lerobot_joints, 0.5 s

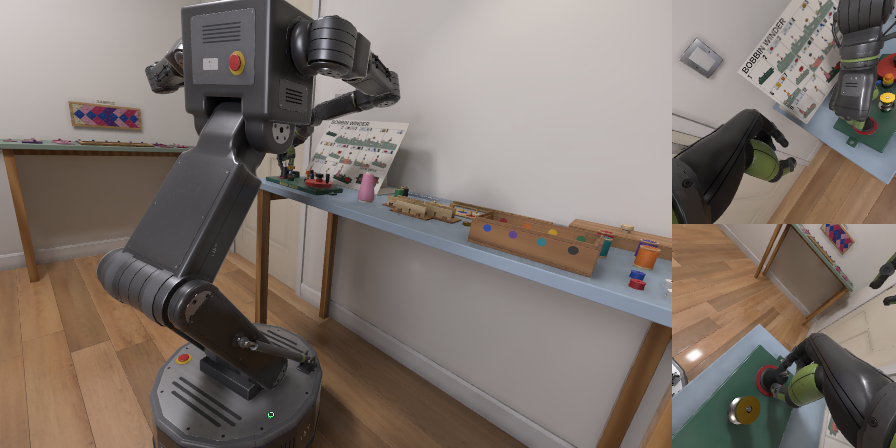R joints 85 4 -108 91 81 -35 6, 378 160 858, -1 0 -100, 9 100 0, 12, tips 16 27 125, 16 64 126, 6 45 62, -10 43 56, -22 42 51. L joints 52 74 -40 113 90 -68 -6, 445 303 1014, 1 0 -100, -77 64 -1, 9, tips 15 -30 125, 15 -64 126, 6 -43 74, -10 -40 66, -22 -39 59. Torso joints 422. Base. Camera -595 -603 1005, 85 45 -28, 49 -87 9
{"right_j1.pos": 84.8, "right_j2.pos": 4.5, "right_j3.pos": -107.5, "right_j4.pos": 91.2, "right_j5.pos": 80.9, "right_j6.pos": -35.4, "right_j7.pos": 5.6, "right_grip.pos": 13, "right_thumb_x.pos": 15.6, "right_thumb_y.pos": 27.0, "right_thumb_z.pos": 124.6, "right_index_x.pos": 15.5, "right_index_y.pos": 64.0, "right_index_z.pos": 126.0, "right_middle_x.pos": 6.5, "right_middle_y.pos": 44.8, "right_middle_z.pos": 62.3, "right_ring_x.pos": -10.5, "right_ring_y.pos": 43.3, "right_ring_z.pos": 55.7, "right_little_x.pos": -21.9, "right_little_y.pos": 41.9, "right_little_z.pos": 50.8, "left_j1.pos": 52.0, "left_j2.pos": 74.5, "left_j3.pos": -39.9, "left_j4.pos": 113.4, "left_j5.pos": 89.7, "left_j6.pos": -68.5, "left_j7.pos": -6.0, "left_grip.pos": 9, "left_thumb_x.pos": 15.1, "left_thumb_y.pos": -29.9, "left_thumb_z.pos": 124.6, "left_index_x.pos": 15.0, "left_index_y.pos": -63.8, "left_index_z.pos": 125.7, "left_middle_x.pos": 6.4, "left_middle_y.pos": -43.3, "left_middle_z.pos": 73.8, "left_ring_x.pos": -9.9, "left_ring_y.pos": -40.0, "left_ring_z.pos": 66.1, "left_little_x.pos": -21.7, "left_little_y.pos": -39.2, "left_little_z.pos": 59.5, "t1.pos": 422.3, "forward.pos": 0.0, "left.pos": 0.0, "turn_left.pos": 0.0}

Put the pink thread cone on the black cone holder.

{"right_j1.pos": 84.8, "right_j2.pos": 4.5, "right_j3.pos": -107.6, "right_j4.pos": 91.2, "right_j5.pos": 80.9, "right_j6.pos": -35.4, "right_j7.pos": 5.6, "right_grip.pos": 35, "right_thumb_x.pos": 15.5, "right_thumb_y.pos": 13.6, "right_thumb_z.pos": 124.5, "right_index_x.pos": 15.5, "right_index_y.pos": 80.1, "right_index_z.pos": 125.8, "right_middle_x.pos": 6.5, "right_middle_y.pos": 42.8, "right_middle_z.pos": 70.7, "right_ring_x.pos": -10.4, "right_ring_y.pos": 42.0, "right_ring_z.pos": 61.2, "right_little_x.pos": -22.0, "right_little_y.pos": 40.7, "right_little_z.pos": 55.0, "left_j1.pos": 52.0, "left_j2.pos": 74.5, "left_j3.pos": -39.9, "left_j4.pos": 113.4, "left_j5.pos": 89.7, "left_j6.pos": -68.5, "left_j7.pos": -5.9, "left_grip.pos": 9, "left_thumb_x.pos": 15.2, "left_thumb_y.pos": -29.7, "left_thumb_z.pos": 124.6, "left_index_x.pos": 15.7, "left_index_y.pos": -63.6, "left_index_z.pos": 125.4, "left_middle_x.pos": 6.3, "left_middle_y.pos": -43.4, "left_middle_z.pos": 74.0, "left_ring_x.pos": -9.9, "left_ring_y.pos": -40.1, "left_ring_z.pos": 66.0, "left_little_x.pos": -21.4, "left_little_y.pos": -39.1, "left_little_z.pos": 59.8, "t1.pos": 422.3, "forward.pos": -0.1, "left.pos": -0.1, "turn_left.pos": 0.0}
